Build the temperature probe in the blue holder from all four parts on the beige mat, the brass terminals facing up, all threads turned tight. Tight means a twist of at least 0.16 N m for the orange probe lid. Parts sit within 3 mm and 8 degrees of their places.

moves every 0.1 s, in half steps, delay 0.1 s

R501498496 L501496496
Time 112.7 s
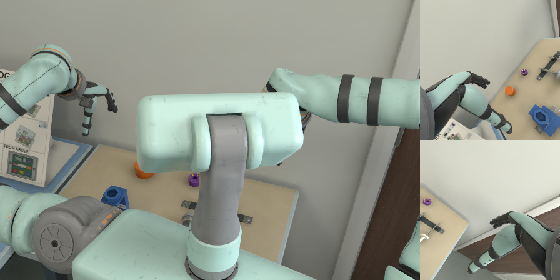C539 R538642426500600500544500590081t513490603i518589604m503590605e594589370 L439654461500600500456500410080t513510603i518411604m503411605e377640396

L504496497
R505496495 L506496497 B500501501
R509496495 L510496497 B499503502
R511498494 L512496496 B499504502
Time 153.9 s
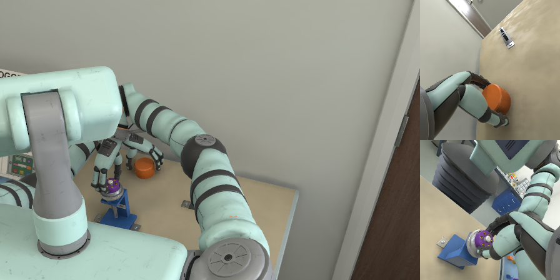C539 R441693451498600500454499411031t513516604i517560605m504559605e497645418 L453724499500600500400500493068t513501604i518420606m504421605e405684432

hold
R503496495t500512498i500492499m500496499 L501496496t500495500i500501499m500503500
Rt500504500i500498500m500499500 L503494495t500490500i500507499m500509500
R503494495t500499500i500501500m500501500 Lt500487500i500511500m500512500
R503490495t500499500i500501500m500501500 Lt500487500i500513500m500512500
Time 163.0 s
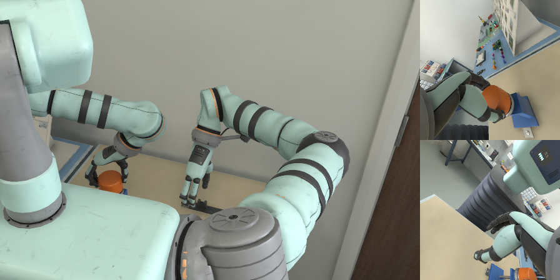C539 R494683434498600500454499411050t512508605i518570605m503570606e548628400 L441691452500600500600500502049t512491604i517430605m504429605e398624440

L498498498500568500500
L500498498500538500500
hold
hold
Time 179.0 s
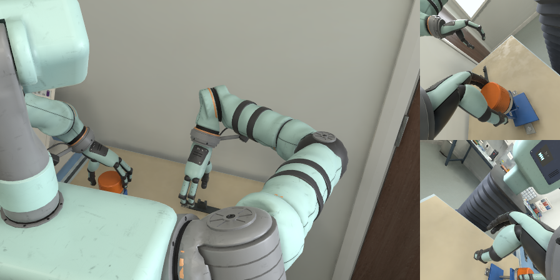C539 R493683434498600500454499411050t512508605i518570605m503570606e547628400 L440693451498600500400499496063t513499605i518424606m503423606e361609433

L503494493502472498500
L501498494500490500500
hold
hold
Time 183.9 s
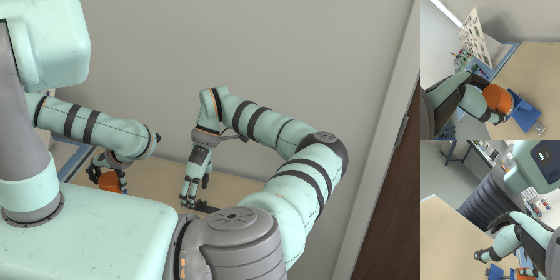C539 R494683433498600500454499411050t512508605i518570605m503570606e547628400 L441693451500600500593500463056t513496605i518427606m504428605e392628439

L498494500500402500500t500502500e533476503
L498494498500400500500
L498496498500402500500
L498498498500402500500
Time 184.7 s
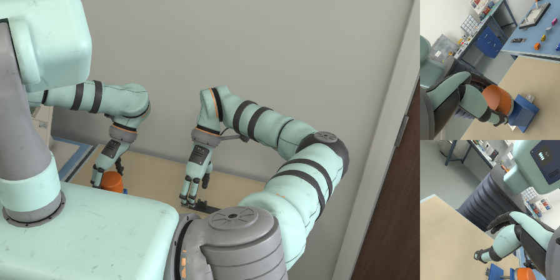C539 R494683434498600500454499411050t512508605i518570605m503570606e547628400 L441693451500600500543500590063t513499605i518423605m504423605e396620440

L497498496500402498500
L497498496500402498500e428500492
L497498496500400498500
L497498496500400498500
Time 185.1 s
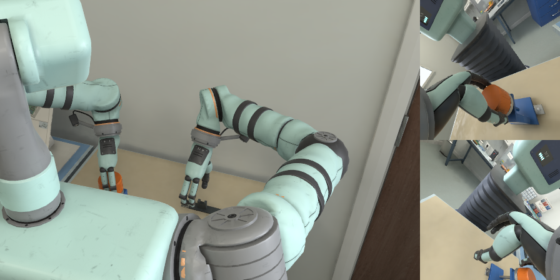C539 R494683434498600500454499411050t512508605i518570605m503570606e548628400 L441693451500600500478500598063t513499605i518423605m504423605e382621439

L497496496500402498500e424488479
L499498496500402498500
L499498496502402500500
L499498494502406500500e463454485
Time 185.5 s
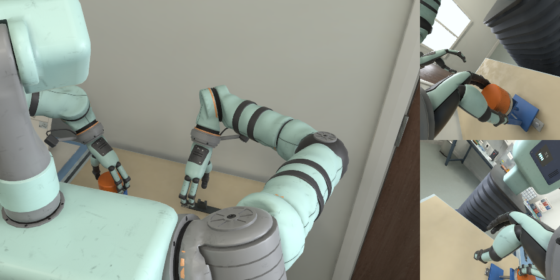C539 R494683434498600500454499411050t512508605i518570605m503570606e548628400 L441693451499600500412499547063t513499605i518423605m504423605e366618435

L501496494502428498500
L503494495502452498500
L503498495502462500500
L499498496502464500500
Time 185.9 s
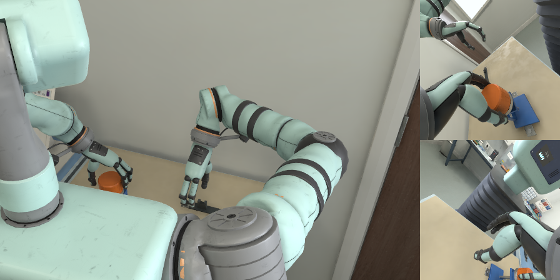C539 R494683433498600500454499411050t512508605i518570605m503570606e547628400 L441693451500600500400500498063t513499605i518423605m504423605e361608433

L501496492500466500500e512474502
L503496490498460500500e466538489
L501498496500448500500e449574481
L498496502502454498500
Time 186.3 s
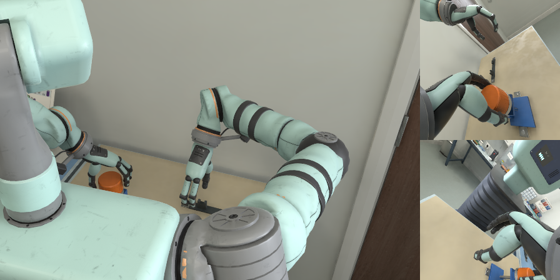C539 R494684434498600500454499411050t512508605i518570605m503570606e547628400 L441693450499600499405499469063t513499605i518423605m504423605e362604433

hold
hold
hold
L502496498
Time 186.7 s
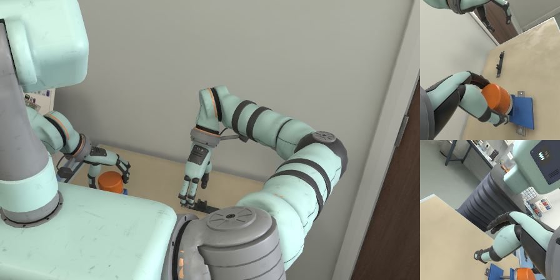C539 R493683434498600500454499411050t512508605i518570605m503570606e547628400 L441693451500600500411500455063t513499605i518423605m504423605e357612431

Li499500500
Lt500494500i499506500m500506500
Lt500489500i500511500m500512500
L500498498500502500500t500489500i500511500m500512500
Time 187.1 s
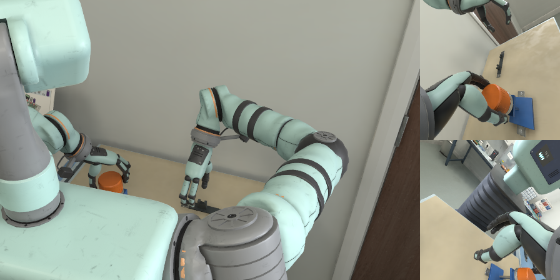C539 R494683434498600500454499411050t512508605i518570605m503570606e547628400 L441693451500600500410500455058t513496605i518426606m504426606e357612431

L502498498500504500500t500489500i500498500m500502500
L499498496500514500500t500496500i499502500m500501499
L499498496500530500500t500488499i499507499m500504498
L499498496500536500500t501482497i500515498m500509498
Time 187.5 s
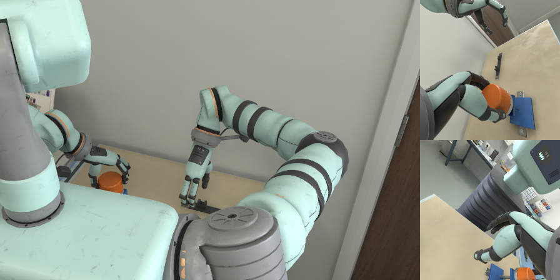C539 R494683434498600500454499411050t512508605i518570605m503570606e547628400 L441693451500600500408500460051t513492605i518427606m503428606e358610431

L501500494500534500500t501481498i500515499
L500498500502530502500t501480497i500515499m501510499e549454517
L500498502502528502500
L500498498500530502500t500480497
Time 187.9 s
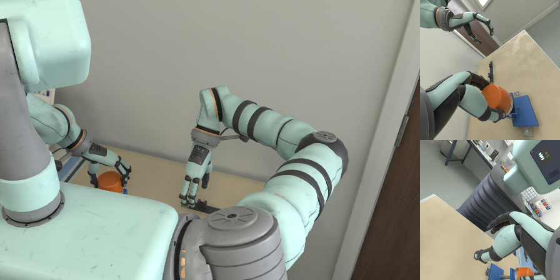C539 R494684434498600500454499411050t512508605i518570605m503570606e547628400 L441693451500600501401500487049t514491605i518430605m503430605e366599434

L497498494500534500500t499479497
L497498496500536498500
L498498498500536500500
L497498496500534500500
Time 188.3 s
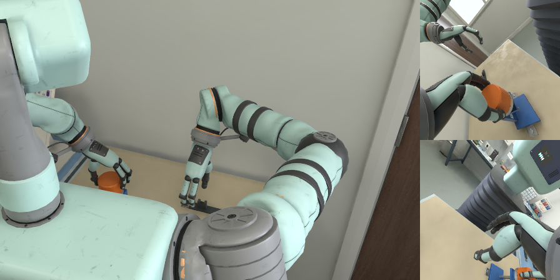C539 R494683434498600500454499411050t512508605i518570605m503570606e547628400 L441693451500600500401500512049t513491605i518430606m503430606e361609433

L499498496500534500500
L500498498500536500500
L498498498500548500500
L498498498500574500500e545526518
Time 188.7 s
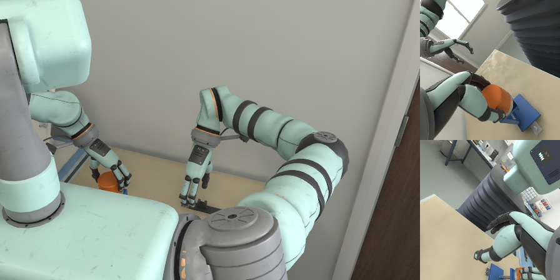C539 R494683434498600500454499411050t512508605i518570605m503570606e547628400 L441693451500600500408500539049t513491605i518430606m503430606e362615433

L498498498500596500500
L500498500500604502500
L500498500502604502500e590512523
L500498498502604502500
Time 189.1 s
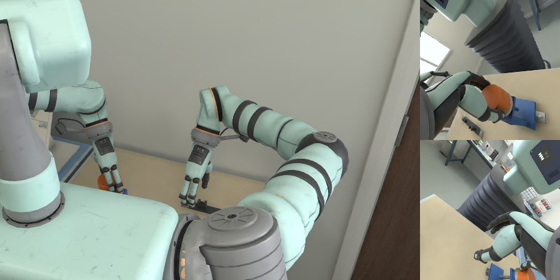C539 R494683434498600500454499411050t512508605i518570605m503570606e547628400 L441693451501600499447501585049t512491605i518430606m503430606e374621437

L500498498500604502500
L500498498500604502500e582500506
L500498498502604502500
L500498498502604502500
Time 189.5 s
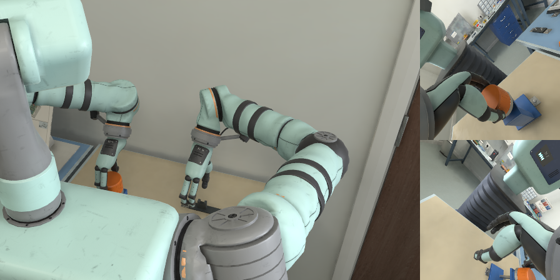C539 R494683434498600500454499411050t512508605i518570605m503570606e548628400 L441693451501600499533501594049t512492605i518430606m503430606e391621440

L500498498502598502500
L500498498502582502500
L500496498502564502500
L500498498502548502500
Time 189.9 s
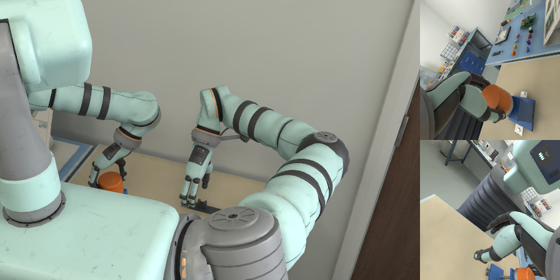C539 R494683433498600500454499411050t512508605i518570605m503570606e547628400 L441693451501600499585500553049t513492605i519430606m503430606e399622440

L500498498502540502500
L500496498502538500500
L500498498500538500500
L500498498500538500500
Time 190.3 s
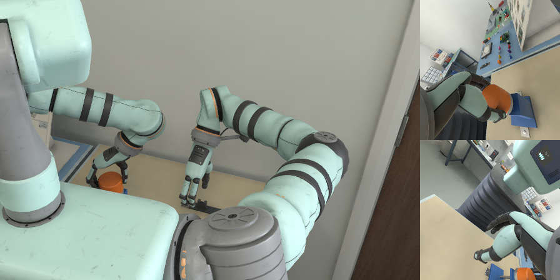C539 R494683434498600500454499411050t512508605i518570605m503570606e547628400 L441693451500600500597500524049t514492605i518430606m503430606e400622440

L500496498502538500500
L500498500502538500500
L500498500500532502500
L500498498500522502500
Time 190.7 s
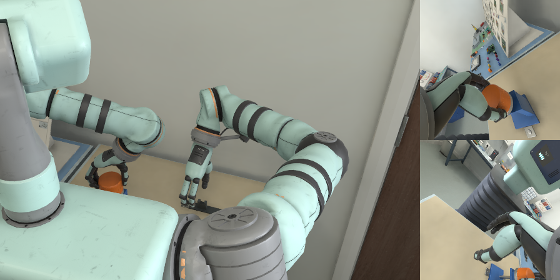C539 R494683433498600500454499411050t512508605i518570605m503570606e547628400 L441693451500600500600500497048t516492605i518430606m503430606e398624440

L500498498500516500500
L500496498500494500500t495479496i499514498
hold
L500498498
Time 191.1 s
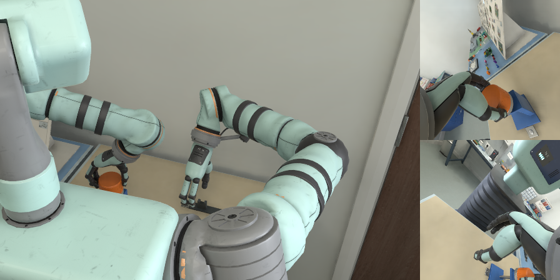C539 R494683434498600500454499411050t512508605i518570605m503570606e547628400 L441693451500600500600500492048t516492605i518430606m503431606e398624440

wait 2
Lt498488499i500507499m501505499
Lt500499500i500501500m500501500
Lt500501500i500499500m500499500
Lt500502500i500499500m500498500
Lt499502500i500498500m500498500
Lt499502500i500498500m500497500
Lt499507500i500492500m500493500
Lt499506500
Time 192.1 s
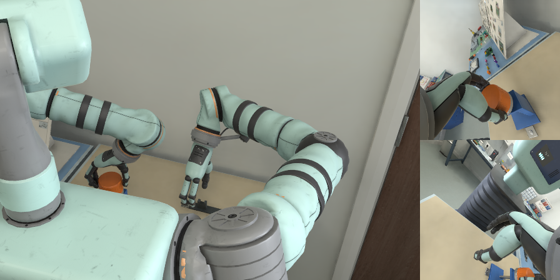C539 R494683434498600500454499411050t512508605i518570605m503570606e547628400 L441693451500600500600500494054t515495604i517427605m503428606e398624440

Lt499504500i500496500
Lt499501500
hold
Lt499500500
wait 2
Lt500495500i501504500m501505500
Lt500489500i501510500m501510500
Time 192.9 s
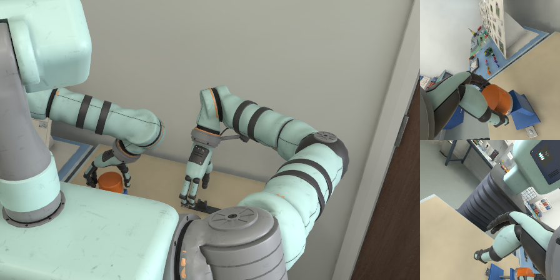C539 R494683434498600500454499411050t512508605i518570605m503570606e547628400 L441693451500600500600500493066t513500604i517422605m503421606e398624440

Lt500488500i500511500m500512500
L500496498500502500500t500488500i500511500m500512500
Lt500498500i500501500m500501499
L500496498500504500500t500490500i500505500m500502499
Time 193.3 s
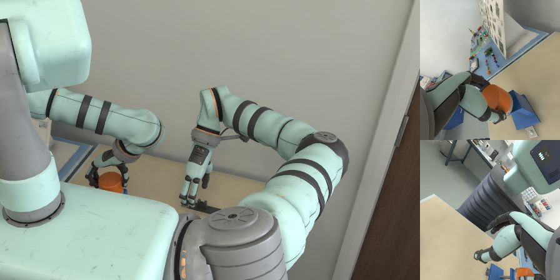C539 R494683434498600500454499411050t512508605i518570605m503570606e547628400 L441693451499600500600501493050t513493605i518430606m503430606e398624440

L500498498500506500500t500481498i499510499m500504498
L500498498500508500500t500478497i499513499m500506499
L500496498500514500500t500478497m501508499
L500496498500522500500i500514498
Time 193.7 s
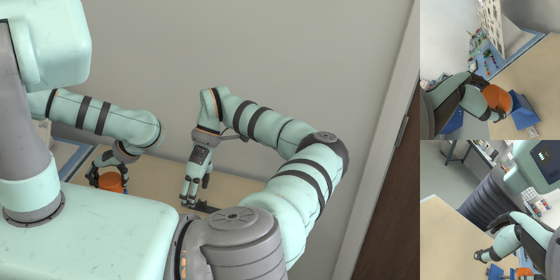C539 R494683434498600500454499411050t512508605i518570605m503570606e547628400 L441693451499600500599501490049t514492605i518430606m503430605e398624440

L500496498500526500500
L500496498502526500500t496479496
L500496498502520500500
L500496500500514500500
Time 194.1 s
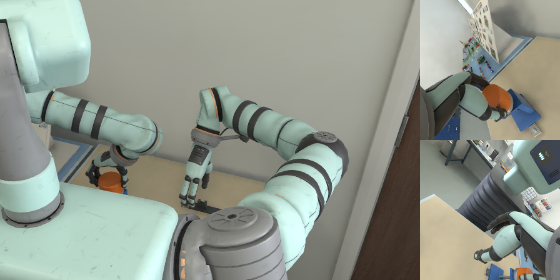C539 R494683433498600500454499411050t512508605i518570605m503570606e547628400 L441693451500600500596500472048t517491605i517430605m503430605e396626439

L500496500500512500500t494479496
L500496498500512500500
L500496498500512500500
L500496498500512500500t492479497
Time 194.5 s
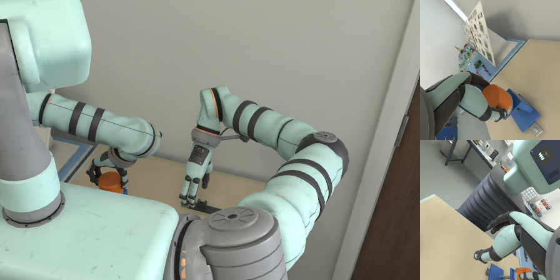C539 R494683434498600500454499411050t512508605i518570605m503570606e547628400 L441693451500600500594500465048t517491605i517430605m503430605e394627439

L500496498500510500500
L499496496500512500500t490479496
L500496498500498500500
hold
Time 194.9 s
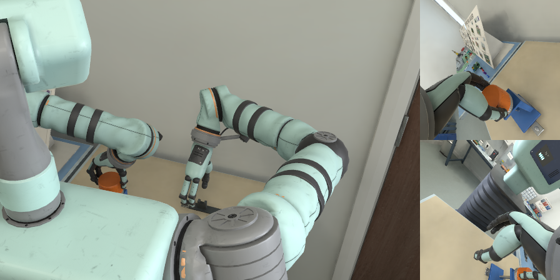C539 R494683434498600500454499411050t512508605i518570605m503570606e547628400 L441693451499600500591501458048t518491605i517430605m503430605e393628439

Lt489479496i502514499
hold
hold
Lt494486498i500509499m501505499
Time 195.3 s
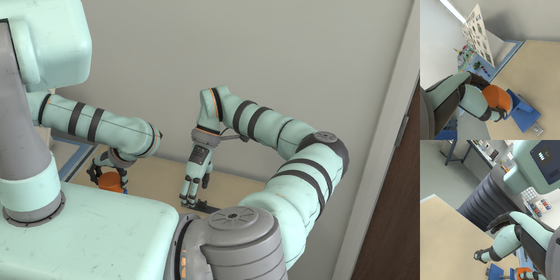C539 R494683434498600500454499411050t512508605i518570605m503570606e547628400 L441693451499600500593501462049t516491605i518430605m503430606e394627439

Lt499497500i498502500m500501500
Lt501501500i498499500m500499500
Lt500502500i499498500m500499500
Lt499502500i499498500m500498500
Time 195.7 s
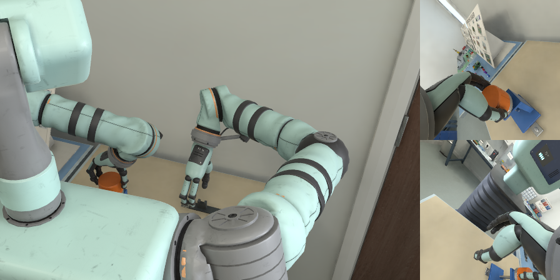C539 R494683434498600500454499411050t512508605i518570605m503570606e548628400 L441693452499600500592501461051t517493605i518429606m502429606e394627439

L499498496t499502500i499497500m500498500
Lt498507500i500493500m500494500
Lt498507500i500493500m501494500
Lt497505500i501496500
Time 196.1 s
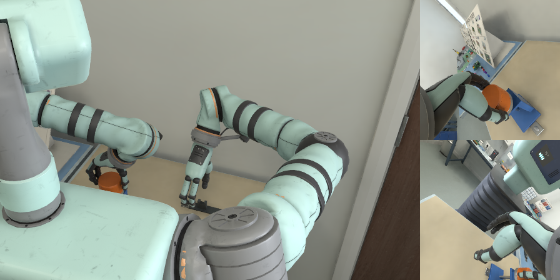C539 R494683433498600500454499411050t512508605i518570605m503570606e547628400 L441693451499600500592500461060t516497605i517424606m502425606e394627439

hold
Lt498500500
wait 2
L498472498t500504500i500495500m500495500
L495448497t500506500i500493500m500493500
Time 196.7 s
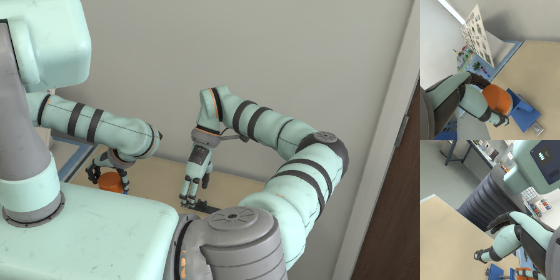C539 R494683434498600500454499411050t512508605i518570605m503570606e547628400 L441693451499600500592500461066t513501605i518421606m503422606e394627439

L478434485
L458430474
L441434466t500501500
L432444461
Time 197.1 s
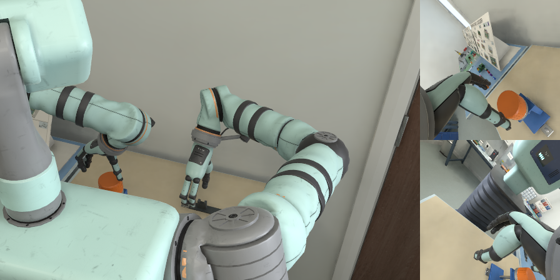C539 R494683434498600500454499411050t512508605i518570605m503570606e547628400 L437680449500600500592500461079t513506605i518414605m503415606e389615441

L441456466
L458470476
L480484487
hold
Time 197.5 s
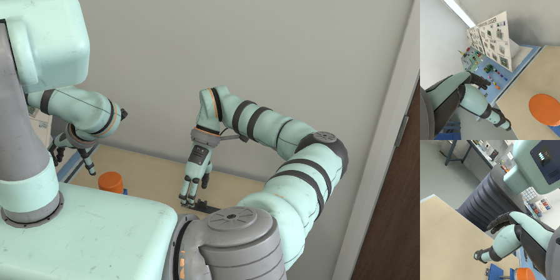C539 R494683433498600500454499411050t512508605i518570605m503570606e547628400 L425672442500600501592500461079t513507604i518414605m503415606e378604439

L500496498
hold
hold
hold
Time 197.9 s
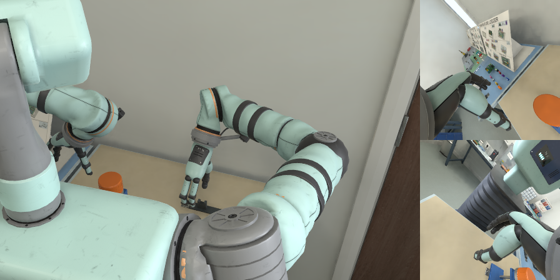C539 R494683434498600500454499411050t512508605i518570605m503570606e547628400 L424671442499600500592500461079t513507604i518414605m503415606e377604439

hold
hold
hold
hold
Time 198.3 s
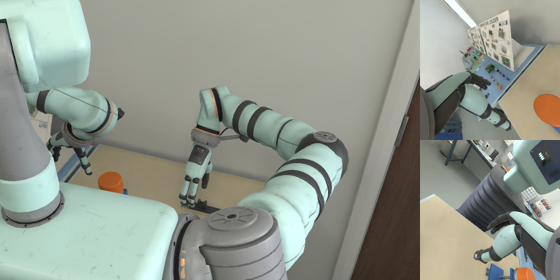C539 R494683434498600500454499411050t512508605i518570605m503570606e547628400 L424671441499600500592500461079t513507604i518414605m503415606e378604439

hold
hold
hold
hold
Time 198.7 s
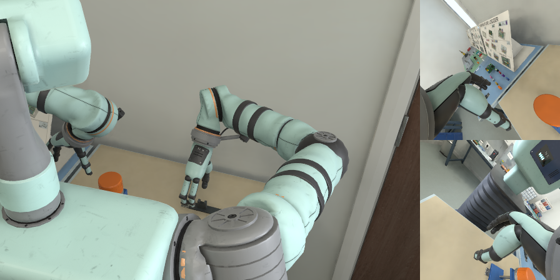C539 R494683434498600500454499411050t512508605i518570605m503570606e547628400 L424671442499600500592500461079t513507604i518414605m503415606e378604439

done
